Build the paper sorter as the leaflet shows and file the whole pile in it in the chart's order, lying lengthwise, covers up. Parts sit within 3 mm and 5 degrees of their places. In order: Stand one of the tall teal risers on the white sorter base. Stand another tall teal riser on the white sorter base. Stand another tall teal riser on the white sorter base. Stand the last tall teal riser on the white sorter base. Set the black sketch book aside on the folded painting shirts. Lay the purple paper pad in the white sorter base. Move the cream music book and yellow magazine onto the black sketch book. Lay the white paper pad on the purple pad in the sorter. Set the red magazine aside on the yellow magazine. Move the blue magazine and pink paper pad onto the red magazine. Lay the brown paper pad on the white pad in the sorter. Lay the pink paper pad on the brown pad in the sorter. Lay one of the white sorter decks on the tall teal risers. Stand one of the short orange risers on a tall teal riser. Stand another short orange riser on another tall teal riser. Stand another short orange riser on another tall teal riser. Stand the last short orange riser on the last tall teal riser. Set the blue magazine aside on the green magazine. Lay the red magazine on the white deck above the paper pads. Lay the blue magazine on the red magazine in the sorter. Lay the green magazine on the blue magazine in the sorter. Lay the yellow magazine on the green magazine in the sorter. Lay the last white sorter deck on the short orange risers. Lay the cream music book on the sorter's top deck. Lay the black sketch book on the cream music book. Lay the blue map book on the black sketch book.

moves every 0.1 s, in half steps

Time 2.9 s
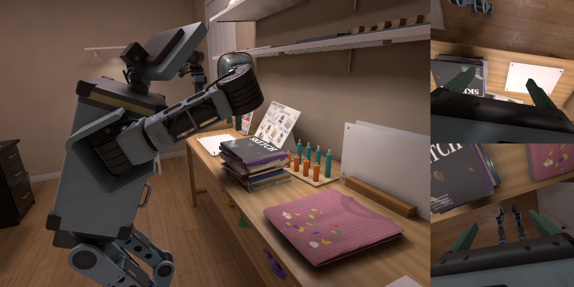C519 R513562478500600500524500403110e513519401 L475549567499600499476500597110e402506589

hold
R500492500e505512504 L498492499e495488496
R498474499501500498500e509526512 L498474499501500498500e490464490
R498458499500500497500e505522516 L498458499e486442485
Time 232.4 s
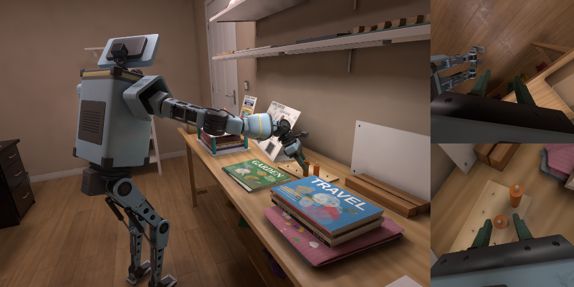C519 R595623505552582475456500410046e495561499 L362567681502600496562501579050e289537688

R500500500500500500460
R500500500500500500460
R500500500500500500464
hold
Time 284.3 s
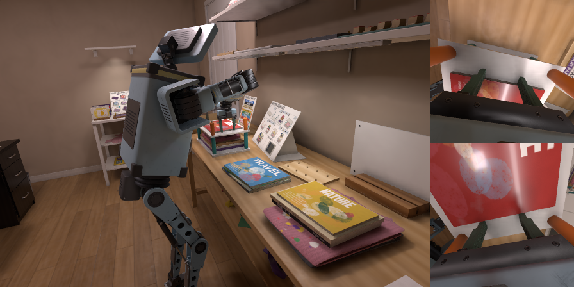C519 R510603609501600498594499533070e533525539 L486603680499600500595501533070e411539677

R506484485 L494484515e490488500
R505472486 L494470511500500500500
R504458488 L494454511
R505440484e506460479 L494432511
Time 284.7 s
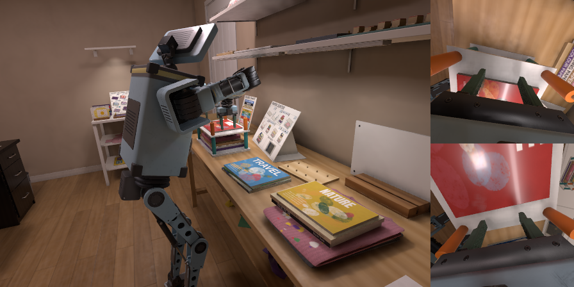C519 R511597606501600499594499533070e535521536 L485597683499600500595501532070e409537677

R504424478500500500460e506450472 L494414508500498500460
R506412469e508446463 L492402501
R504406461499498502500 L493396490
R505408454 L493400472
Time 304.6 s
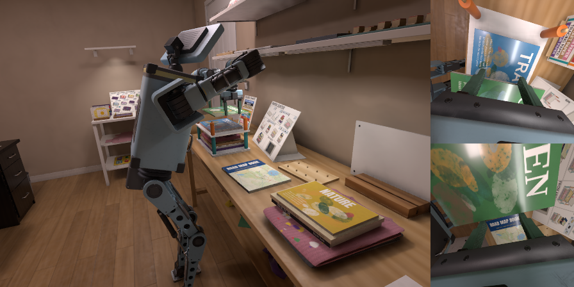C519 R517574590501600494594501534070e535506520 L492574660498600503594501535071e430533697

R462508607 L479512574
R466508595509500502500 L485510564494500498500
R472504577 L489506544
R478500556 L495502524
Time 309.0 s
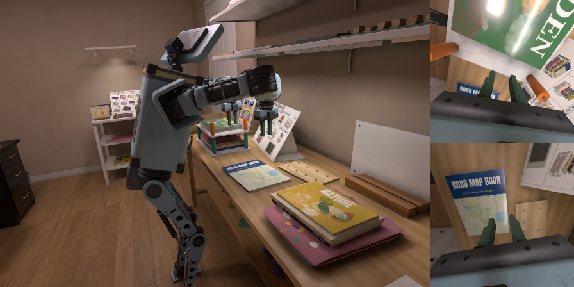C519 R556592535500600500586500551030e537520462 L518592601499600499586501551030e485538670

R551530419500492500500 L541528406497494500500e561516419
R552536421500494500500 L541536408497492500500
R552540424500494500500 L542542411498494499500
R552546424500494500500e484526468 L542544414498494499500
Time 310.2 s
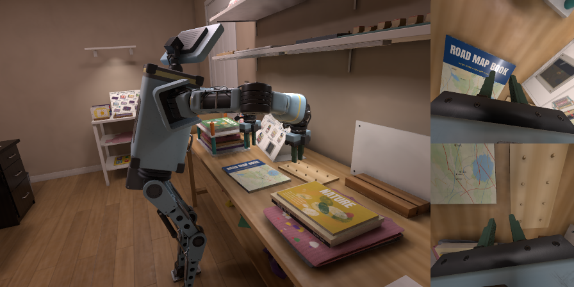C519 R581611498500600500581500559030e529532446 L539612559499600498581502558030e504549628

hold
hold
B500498499
B500494498
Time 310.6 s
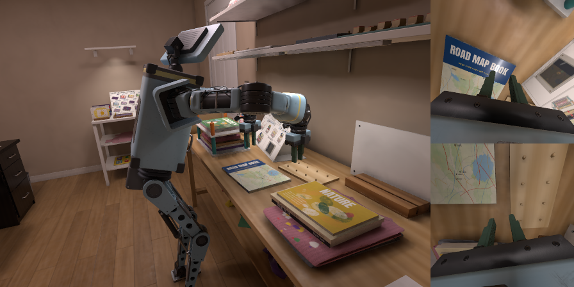C519 R581611498500600500581500559030e529532445 L539612559499600497581502558030e504549628

B501490497
B502487495
B502484494
B502480493
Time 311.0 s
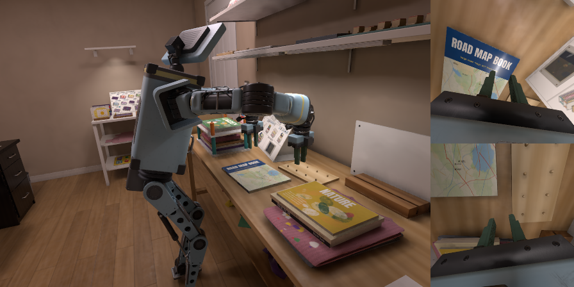C519 R582611491500600500582500558030e530532439 L541612553499600497582502557030e508549622

B502477491
B502474490
B502471489
B503468488
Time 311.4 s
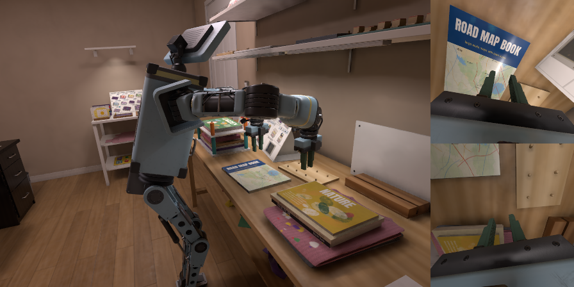C519 R585611479500600500583500556030e531532426 L545612541499600497583502555030e514549609

B503467487
B503465487
B504464487
B504463486
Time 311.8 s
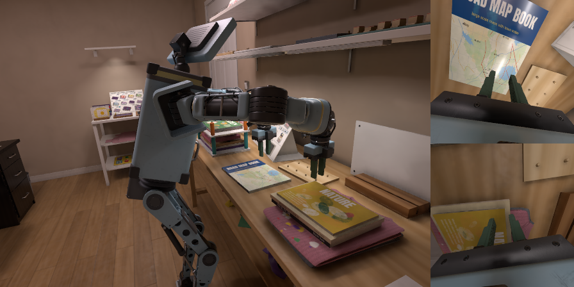C519 R588611456500600500586500552030e532532408 L551612520499600497586502551030e522549592

B503462486
B503462486
R498500499 B503462486
B504463485
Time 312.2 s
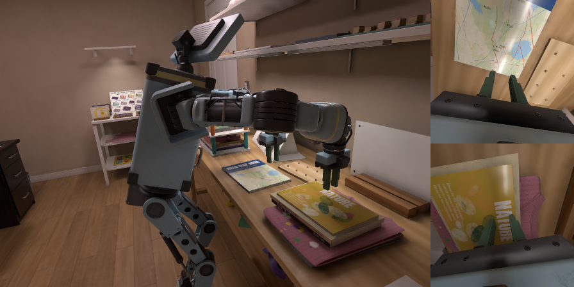C519 R590611434500600500588500548030e532532388 L556612500499600498588502547030e531549572

B504464486
B503465487
B503466488
B503468488
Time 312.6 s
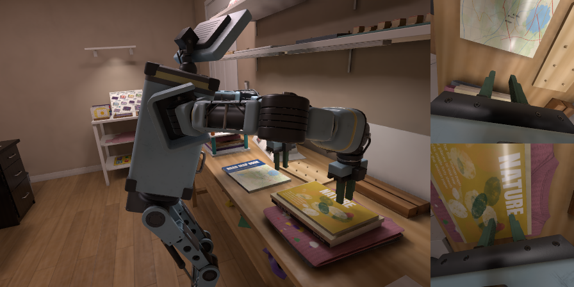C519 R592611413500600500590500544030e532532370 L560612480499600498590502544030e538549554

B503471489
B502474490
B502477491
B502480492
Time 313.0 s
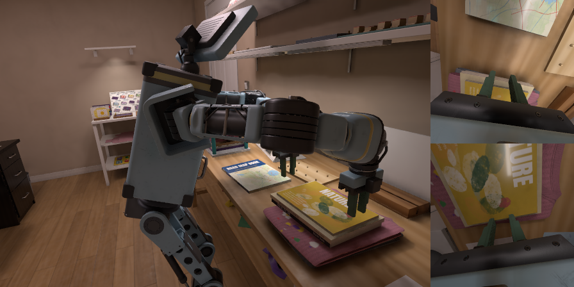C519 R592611397500600500591500541030e531532356 L563612465499600498591502541030e542549540

B502483494
B501487495
B501491496
B501494498
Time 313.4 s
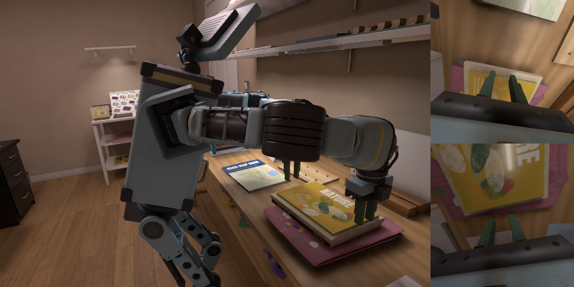C519 R592611389500600500592500540030e530532349 L564612458499600498592502540030e545549532

hold
hold
hold
hold
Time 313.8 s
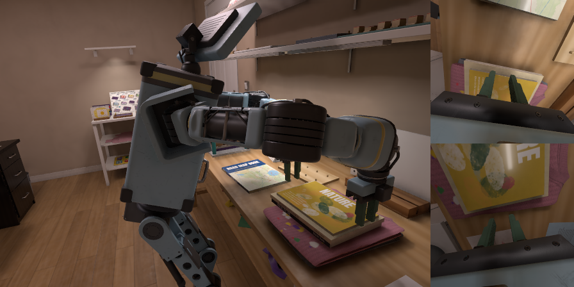C519 R592611389500600500592500540030e530532348 L564612457499600498592502539030e545549532

hold
R500502500500500500540 L500502500500500500540
R504512505498500499500 L505512506502498501500
R507522510 L508522513503498500500
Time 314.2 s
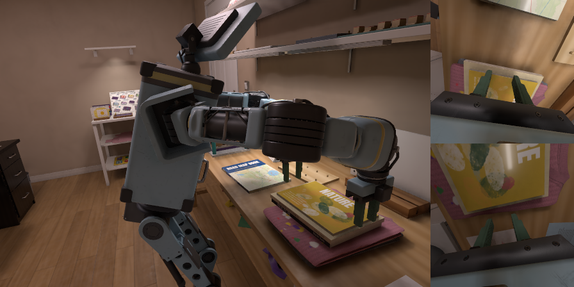C519 R592612389500600500592500540047e531532349 L564613458498600498592502540052e545550532

R509526512497500500500 L509526512503498500500
R507526510 L507524508503498500500
R504526508498498499500 L503524502
R500522503 L501524498
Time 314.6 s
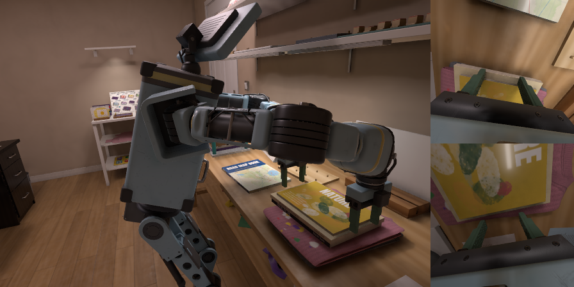C519 R594617391500600499592500540070e534534351 L565618460499600500591501541070e545553532

R498514503 L501514496
R498504506 L504504495
R496500512 L506500489
R494500515 L506500485
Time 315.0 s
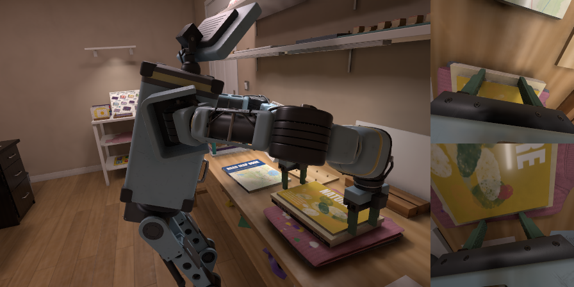C519 R593620393501600498591500541070e535535352 L566620458499600500591501541070e544554530

R494500515 L505500484
R494500515500500500500 L506500485
R492500517 L506500485
hold
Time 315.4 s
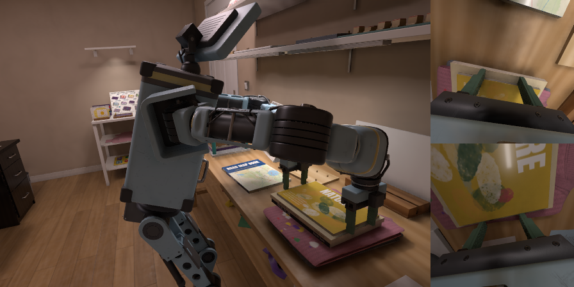C519 R593620393502600496592500540071e535535352 L566620458498600502591501541070e544554528

R493500520
hold
R493498520 L506498485
R493486520 L506486485494500498500
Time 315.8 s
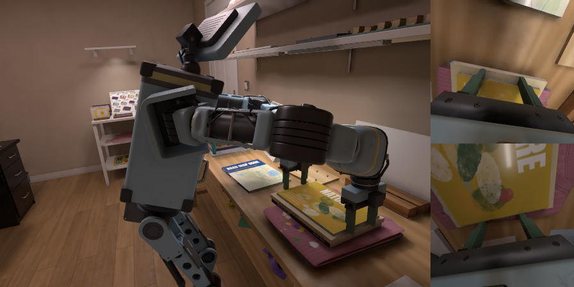C519 R593619393502600496592500540071e535535352 L566620458497600503591501541070e544554527

R491472518506500502500 L506472485
R488458519506502502500e492478494 L508456486494504498500
R481450518506504502500 L507446488494506498500
R476440522506506502500 L506436492494508498500e504462508
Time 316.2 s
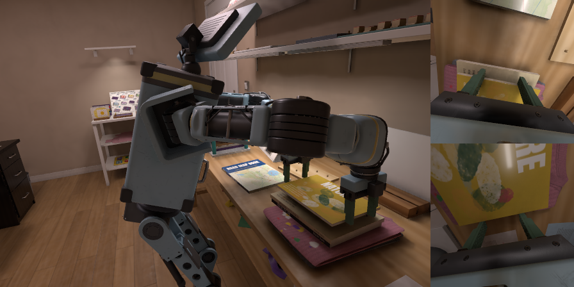C519 R591610393502600495593500536071e533531350 L567612458497600503593501537070e545550528

R470436523508508503500 L504430495492510497500
R468440526508508503500 L502436497492510497500
R468452526506508502500 L500448497494510498500
R474462525506506502500 L499460494494508498500
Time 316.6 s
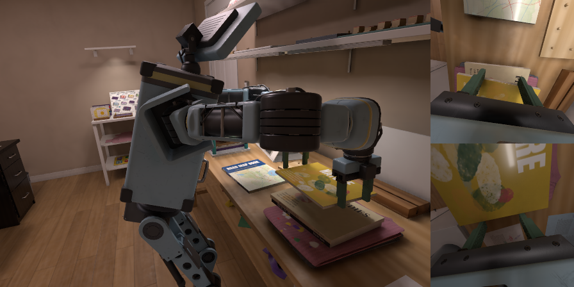C519 R586599394502600495596499528071e529527347 L567600461498600503595501530070e546543531

R479472524 L500470490
R486484522508500503500 L500482487493502500500
L502490484
hold
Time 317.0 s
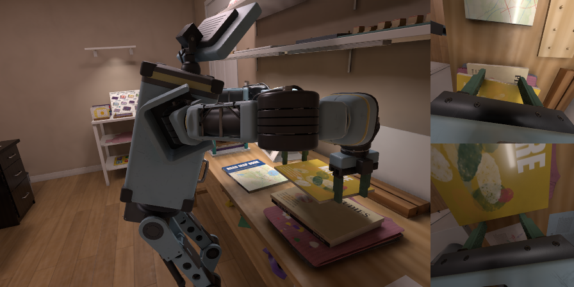C519 R585597395501600496596500527071e527527346 L567598462497600503596502528070e546541532

hold
hold
B500503506
B499508516
B498514528
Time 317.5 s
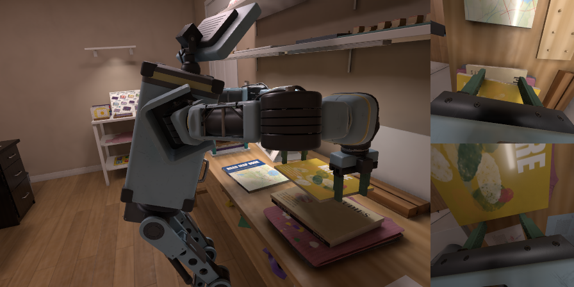C519 R586597398501600496596500529071e530527349 L567598465497600504595502530070e544541536

B497520539
B497524548
B496528556
B495531563
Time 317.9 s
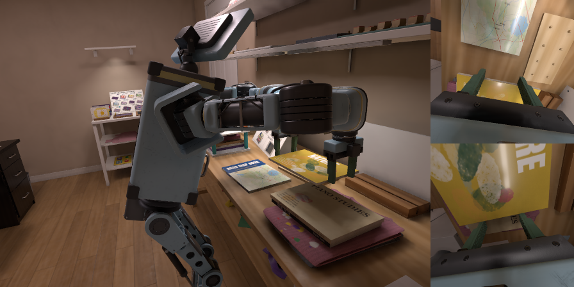C519 R592597427502600496591500542071e544527370 L564598491497600503590502543070e532541557

B495533568
B494535570
B494535571
B494534570
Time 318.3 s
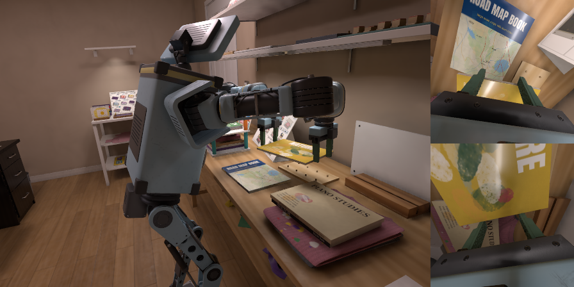C519 R595597466502600496581500558071e559527405 L555598523496600502581502559070e507541585

B495533566
B495530561
B496527555
B497523547
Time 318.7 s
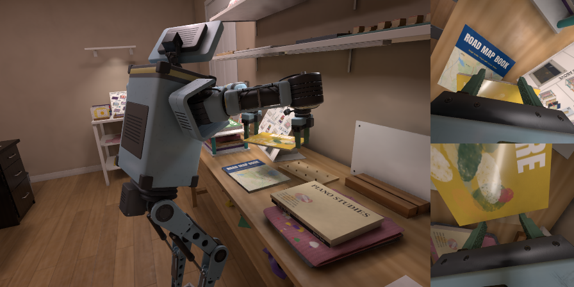C519 R588597510503600497567500574071e566527438 L537598558496600501566502575070e481541605

B498518537
B498513527
B499507515
hold
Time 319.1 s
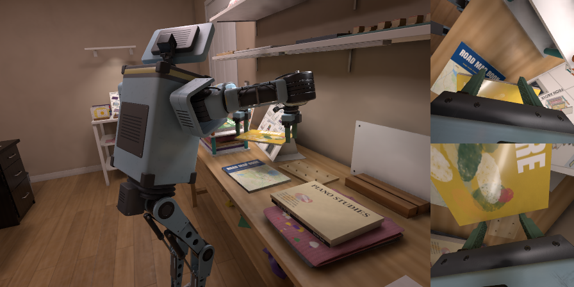C519 R582596527504600497560500580071e567527454 L527598570496600501559502581070e468541613

hold
hold
hold
hold
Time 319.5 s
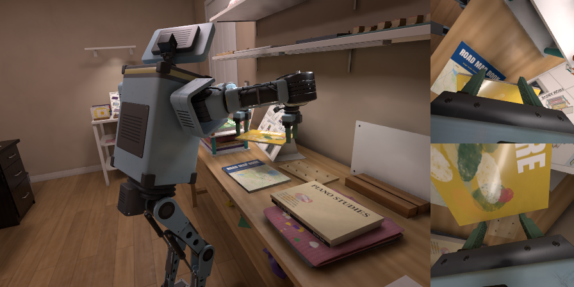C519 R583597527504600497560500580071e567527453 L528598569496600501559502581070e468541612

B499502500
B494507499
B487515497
B481523496
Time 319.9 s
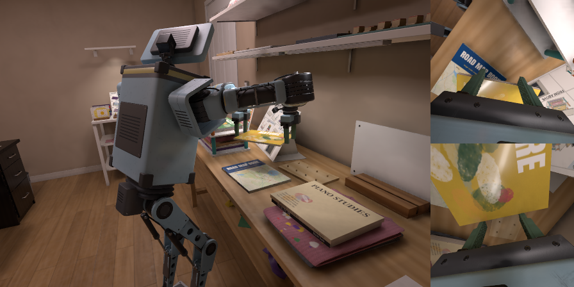C519 R580597526503600497561500580071e562527453 L525598569495600501560502580070e465541613

B479526496
B481523497
B487516498
B494506499
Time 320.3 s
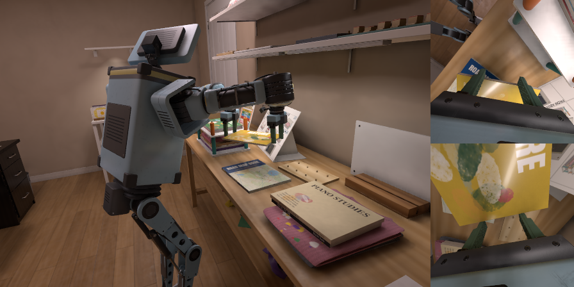C519 R565596527504600497561500579071e549527454 L511597570496600501560502580070e453541614

hold
hold
hold
hold
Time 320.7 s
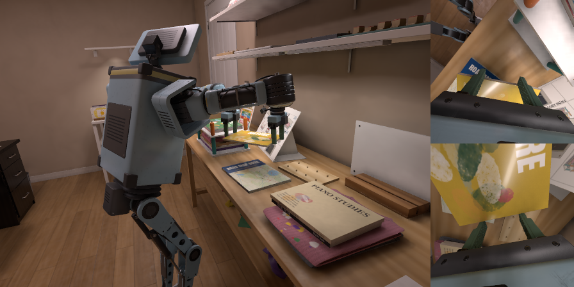C519 R567597526503600497561500579071e549527453 L513598570496600501560502580070e453541614

hold
hold
hold
hold
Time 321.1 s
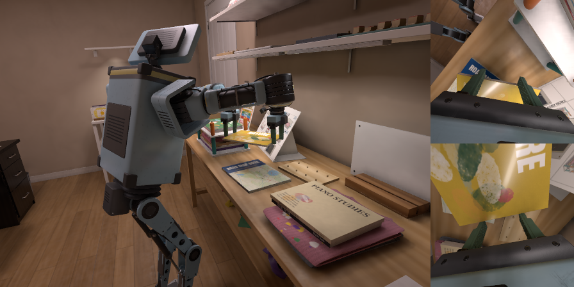C519 R566597526503600497561500579071e549527454 L512598570496600501560502580070e453541614

hold
R477486528 L504484501
R470476543 L497472518495500494500
R461462561 L490460537
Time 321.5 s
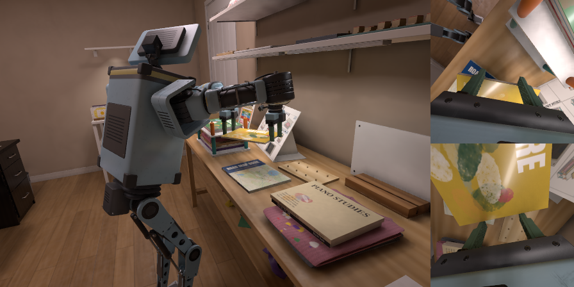C519 R565594530504600497561500579071e550525456 L511595573496600501560502580070e451540617

R455454576 L483452550
R451446586 L479444562
R448442589504498505500e499464574 L478440566496502495500
R443444585505502504500e494460571 L481444568496506495500
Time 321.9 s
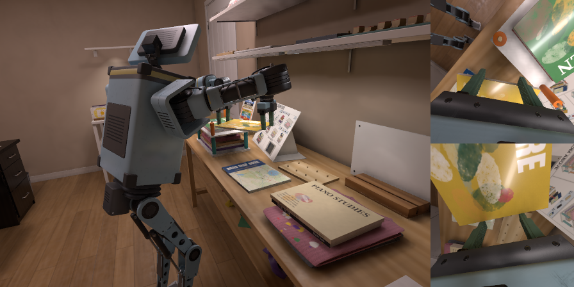C519 R557583547504600497562500578070e550520470 L503583591496600501561501579070e442536627

R442448577505508504500 L485448569496510495500
R438456569506514505500 L491456568495516496500
R439460564506518505500 L499458572495520496500
R436468565506520505500 L500466570495524496500e470482520
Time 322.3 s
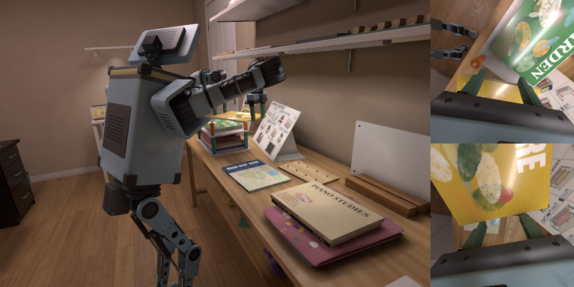C519 R547575558503600496572501569070e549514482 L499575609496600502571501570071e432532635

R433474565508522503500 L501472571495524496500
R432480567508522503500e481476558 L503480570495526496500
R433486569508522503500e477478563 L503488570495526496500
R433492572508524503500 L504492568494526498500
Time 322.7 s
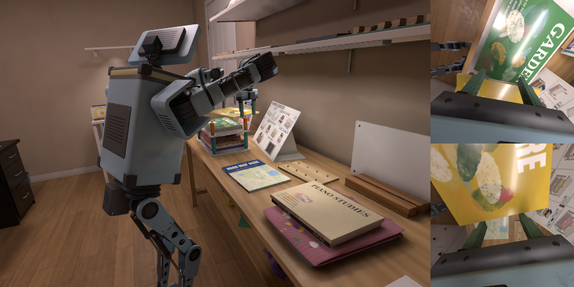C519 R535572570502600495584501555070e545509494 L497572628497600502583501556071e426530639

R435494573509524502500 L505494566494526498500
R435498576509522502500 L505500564494526498500
R435498579509522502500 L503502562494524498500
R435500583509520502500e463496570 L500502563494524498500
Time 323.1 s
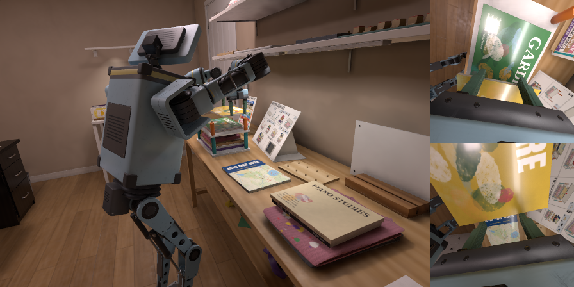C519 R523573583502600495592500539071e539509508 L496573647498600503591501540071e423530641

R438500589509518502500e457500573 L496504565496520499500
R444502601509510502500e449508581 L487506568494514501500
R449506607509504502500 L475510569
R456502605 L475506564
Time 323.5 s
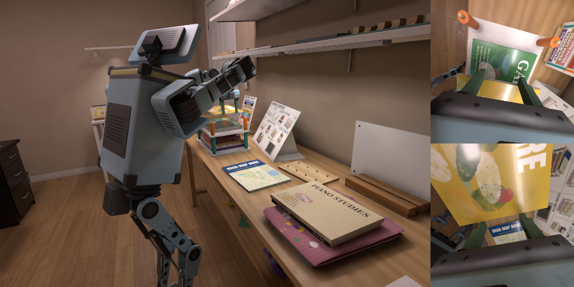C519 R513575601501600494594501533071e529511526 L490575667498600503594501534071e420531642

R460504593 L479506552
R469500574 L489504532
R476498555 L496500515
R485496536 L504498495
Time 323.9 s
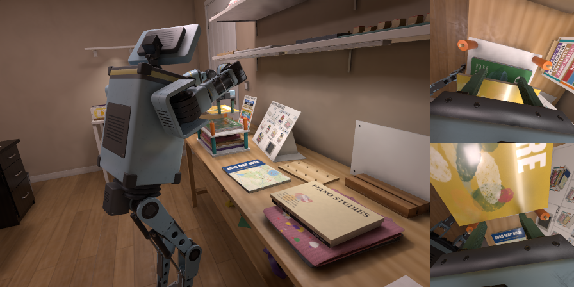C519 R509576612501600494594501533071e519516538 L485576678498600504594501534071e418532643

R489496524
hold
hold
R492510514510502497500 L515514474492504497500
R493528512508502496500e500500500 L518532473492506494500e498512503
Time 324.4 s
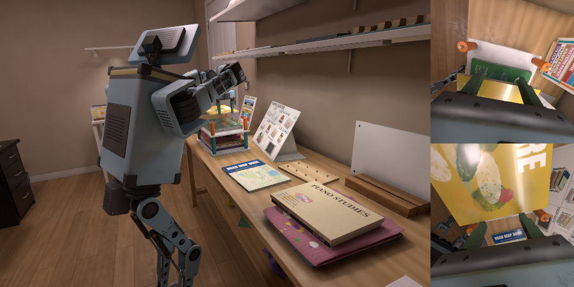C519 R509577612502600495594500533071e518517538 L485577678499600504594500534071e418532643

R494546515 L516552475e496522502
R492554517508500499500 L514560475492504497500e502530501
R492558517 L514564475e503532500
R492554517 L514560475
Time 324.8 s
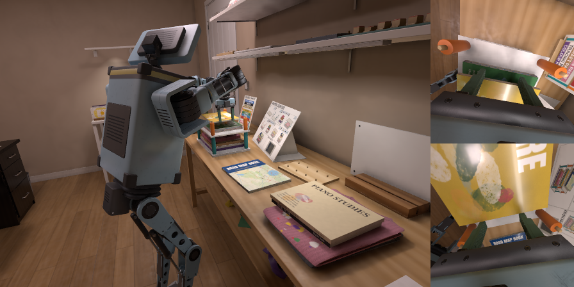C519 R509590611504600494594498533071e519521539 L486590678501600504594498534071e416538644

R492542517 L512548474
R492526517 L512532477
R493512512 L509518482
R496502509 L505506486
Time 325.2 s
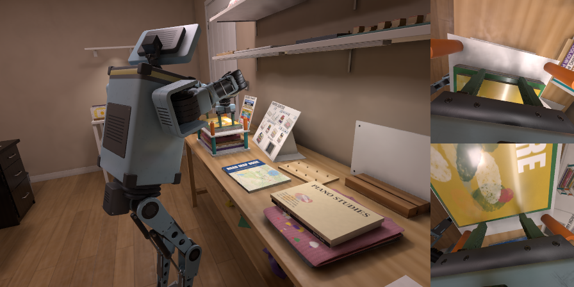C519 R509597611504600495594498533071e520525540 L486598678500600503594499534071e416542644

R496502509
hold
hold
R498500503 L501502496
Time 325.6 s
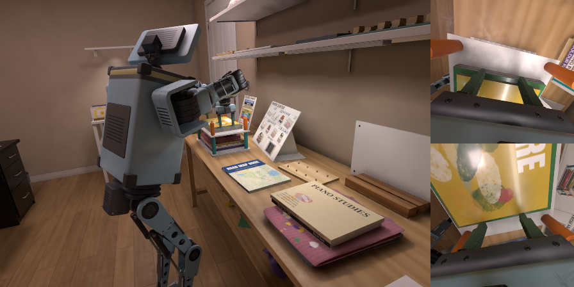C519 R509597611504600496594498533070e520525539 L486598678501600502594499534071e417542644

R501498496 L498500503
R503492490 L496498509
R505484486 L496492512
R506474485 L498482509
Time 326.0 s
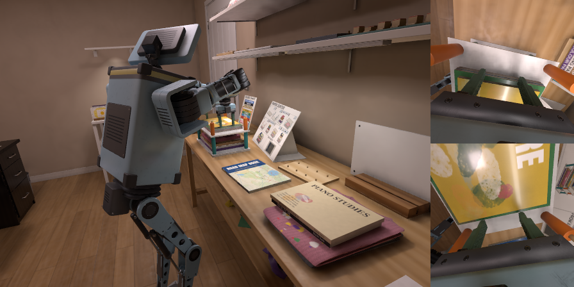C519 R509595609504600498594497533070e523523537 L485597679501600501595499533070e417542644

R507466478 L498476506
R511466458 L493470502
R514474435500500500460e541460443 L487466498497496500500
R519482414 L478466486497494500500
